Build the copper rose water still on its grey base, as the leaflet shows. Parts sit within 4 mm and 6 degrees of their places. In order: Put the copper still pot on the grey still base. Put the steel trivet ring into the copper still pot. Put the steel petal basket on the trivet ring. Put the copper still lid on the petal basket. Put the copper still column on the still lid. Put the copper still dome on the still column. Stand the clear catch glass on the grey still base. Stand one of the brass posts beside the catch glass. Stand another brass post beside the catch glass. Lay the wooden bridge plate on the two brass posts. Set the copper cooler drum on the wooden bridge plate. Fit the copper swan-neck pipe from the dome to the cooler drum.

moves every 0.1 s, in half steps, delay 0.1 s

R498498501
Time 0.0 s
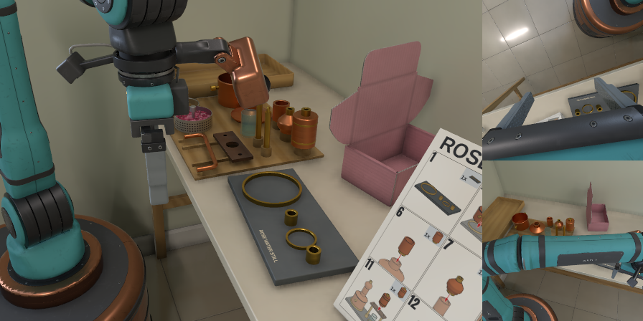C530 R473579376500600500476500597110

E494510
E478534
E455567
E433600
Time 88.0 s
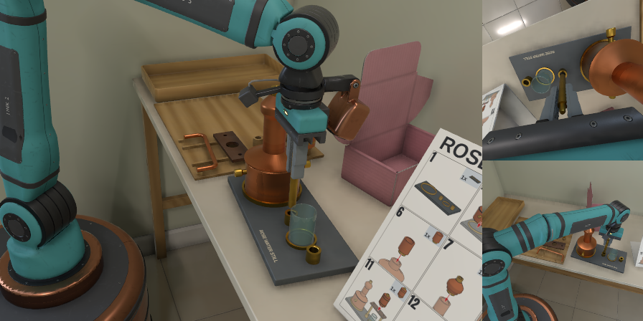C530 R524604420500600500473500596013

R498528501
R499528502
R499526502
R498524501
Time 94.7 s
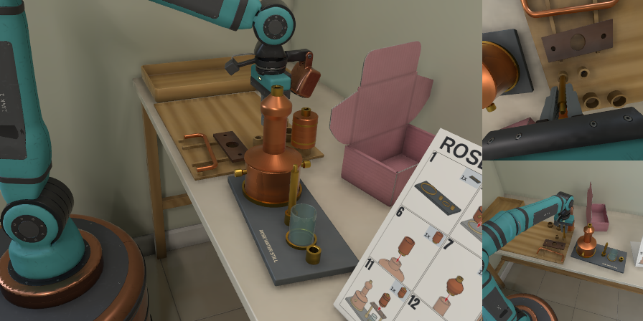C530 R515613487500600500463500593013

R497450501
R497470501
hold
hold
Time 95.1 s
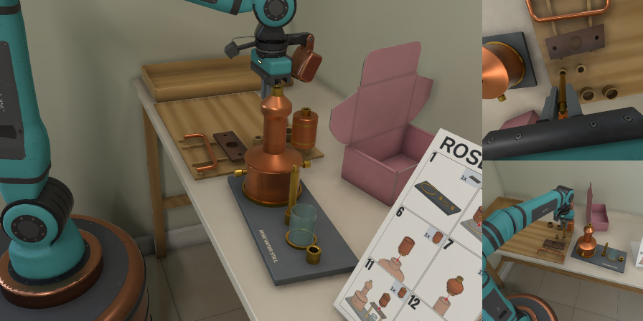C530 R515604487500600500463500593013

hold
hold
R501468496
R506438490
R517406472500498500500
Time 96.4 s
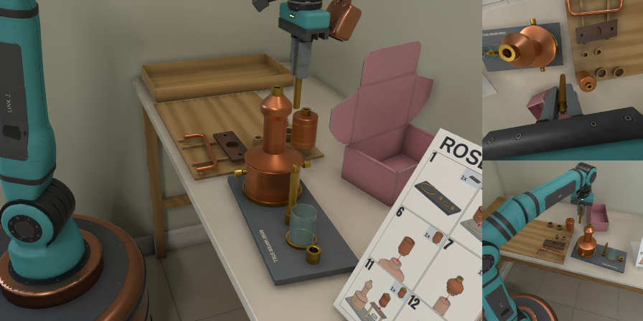C530 R530575466500600500460500591013

R542480363500492500500
R529494359498492499500
R518506358498492499500
R505520358498494499500
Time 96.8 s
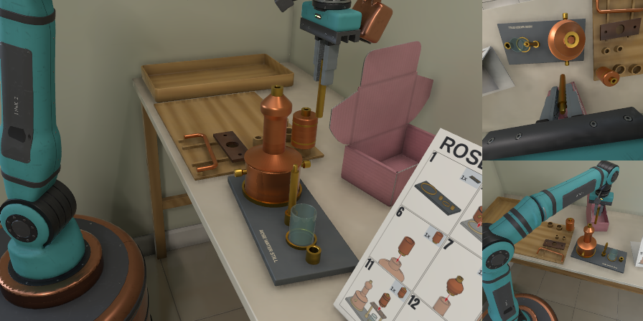C530 R537572445500600501456499590013

R495530359498494499500
R484542364498494499500
R476552368498494499500
R471566376499494502500
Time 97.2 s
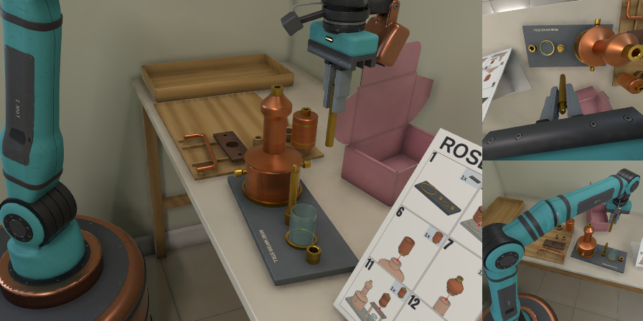C530 R538575425500600501453500588013

R468578383499494502500
R469592396
R471600413498496499500
R478596439
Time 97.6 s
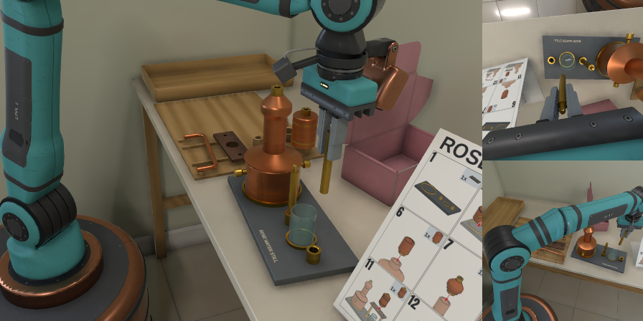C530 R534586405500600501451499587013

R485582461
R492554482
hold
hold
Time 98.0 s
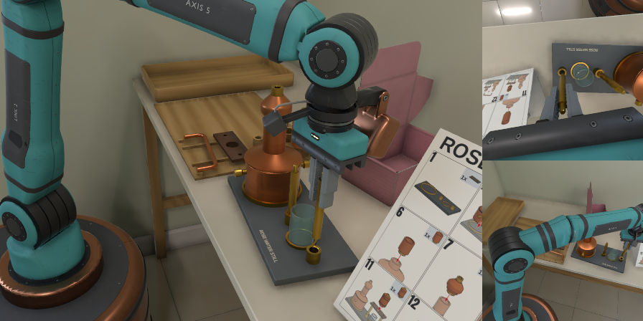C530 R531602395500600500449500586013

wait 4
R496496502
hold
hold
R496508502
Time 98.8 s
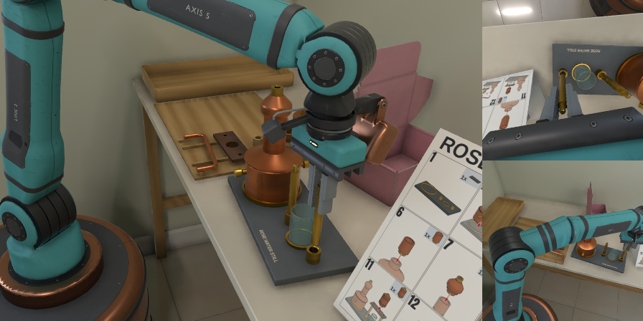C530 R531604394500600500449500586013

R498520503
R498526503
R499526502
R497524501
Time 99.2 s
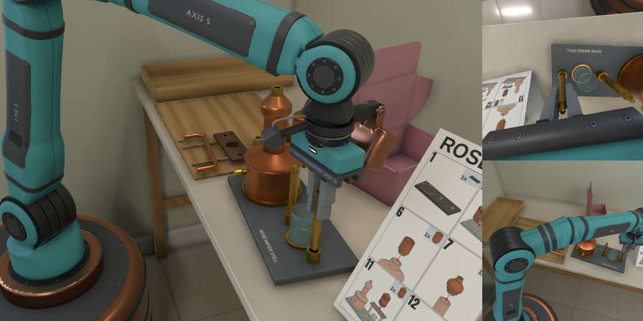C530 R531607395500600500449500586013

R496524502
R496524502
R497520501
R499514502
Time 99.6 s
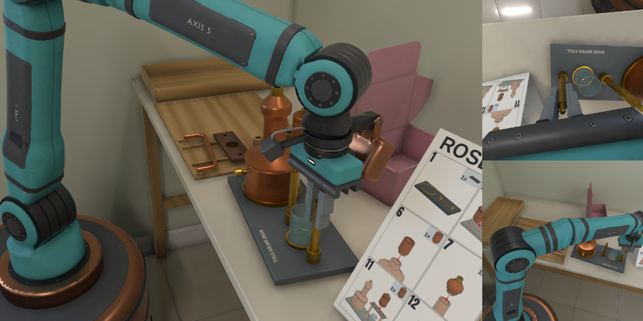C530 R531611395500600500449500586013

hold
hold
hold
R497500501500500500515
hold
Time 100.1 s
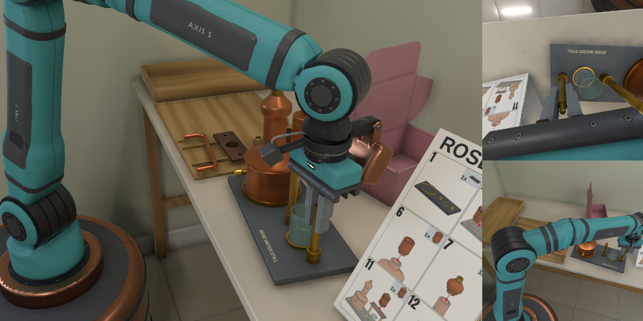C530 R531613395500600500449500586013

hold
hold
R499482502
R499456502
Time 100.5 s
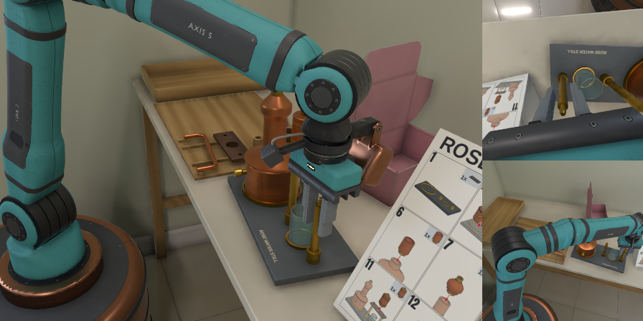C530 R531613395500600500449500586028

R499428502
R496406502
R481400509500494500500
R455404522500486500500
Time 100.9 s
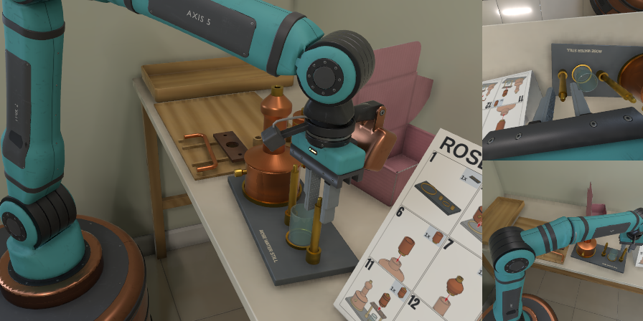C530 R531607395500600500449500586028

R421422539500476500500
R392444553500468500500
R375468565500462500500
R367486573500456500500
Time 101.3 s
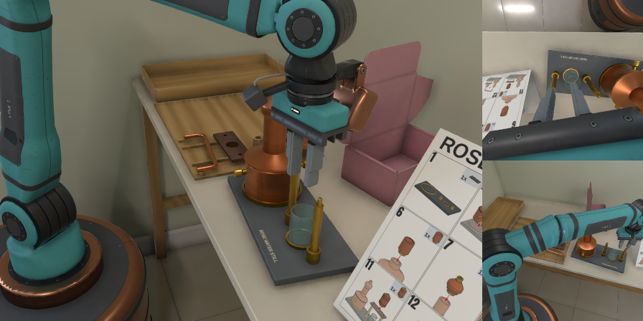C530 R522592399500600500441500581028

R367498580500454500538
R372506585500452500500
R380514594500450500500
R390520602500450500500
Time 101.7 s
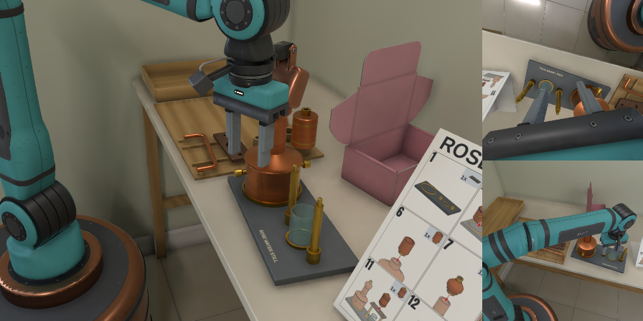C530 R501591411501600500423501564062

R405524610501448502500
R421528616501448502500
R441532624501448502500
R461536630500448500500
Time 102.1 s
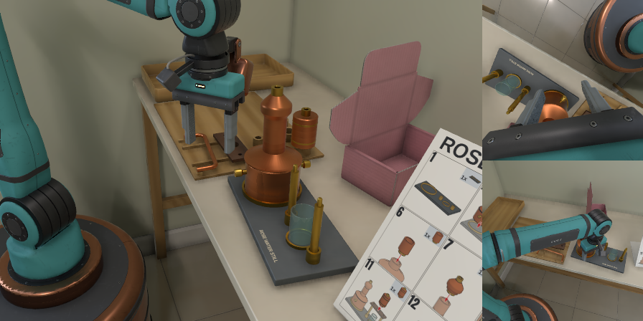C530 R486595427501600500408501540066

R478540637500448500500
R497542640502448499500
R514544642502450500500
R528548642502452500500
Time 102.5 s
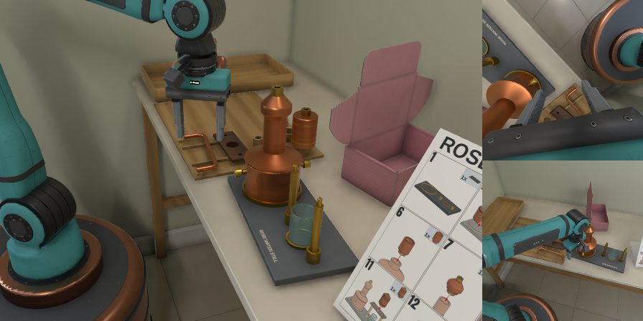C530 R481601448500600499401501512066

R538550640502454500500
R544554639502456500500
R550558634502458500500
R551564630502460500500
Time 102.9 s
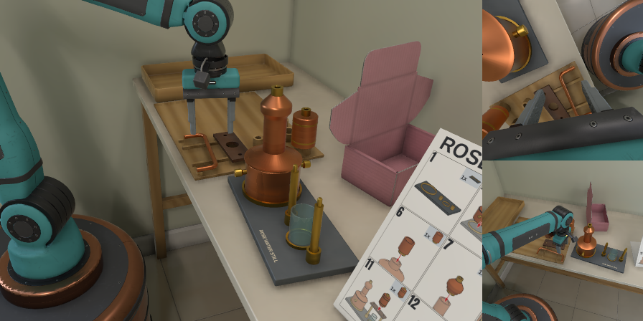C530 R485608467500600499401500489066

R547566615502466498500
R537566590502474499500
R525554560502482499500
hold
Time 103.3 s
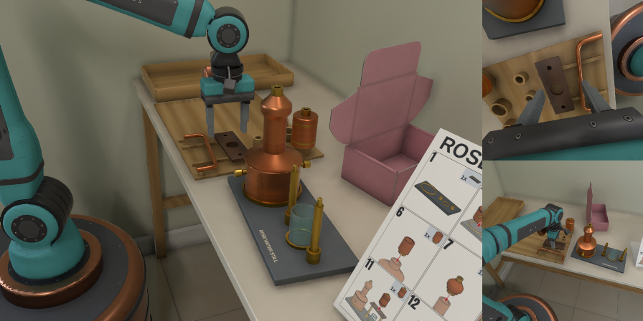C530 R493619488500600499406500467066

hold
R502504505
R499500502500500500500
hold
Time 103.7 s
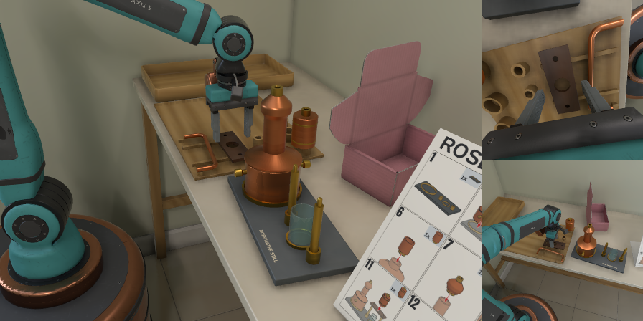C530 R495623492501600500407501463066

R500498500
R500504500
R500518500
R500530500
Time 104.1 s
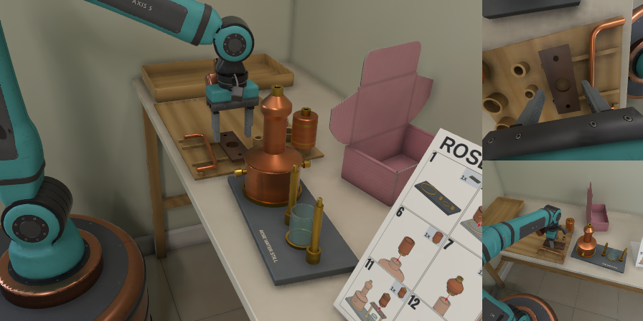C530 R495624493500600500407500463066

R498538499
R498532499
R498520499
hold
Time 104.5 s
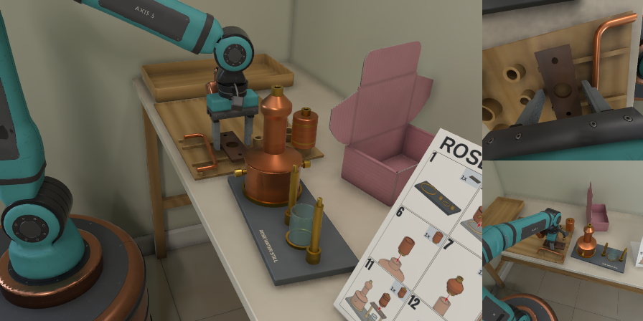C530 R495630493500600500407500463066

hold
R498498499500500500460
R498498499500500500460
R498498499500500500460
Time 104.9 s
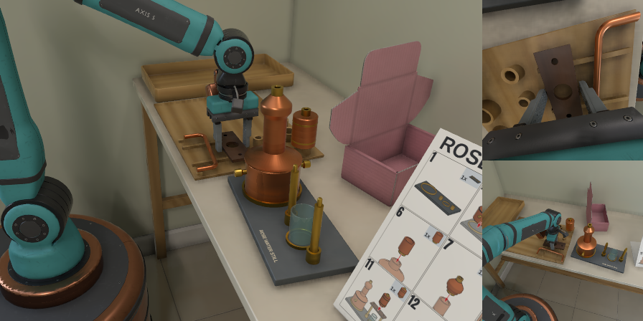C530 R495630492500600500407500463051

R498498499500500500490
R498488499500500500490
R500470500500500500490
R499454502
R499446502
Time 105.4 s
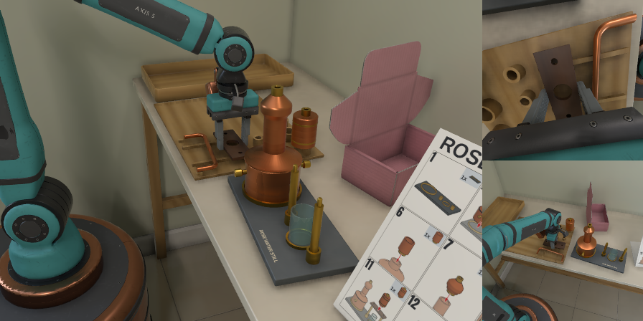C530 R495628492500600500407500463051

R497454501
R498470499
hold
hold
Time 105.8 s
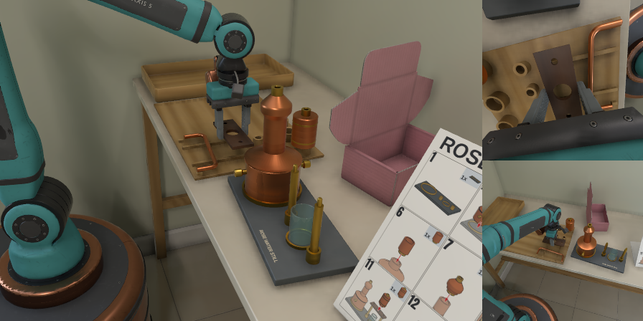C530 R495622493500600500407500463051

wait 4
R498498499
hold
hold
R487480478
R475462454500502500500
R458444421
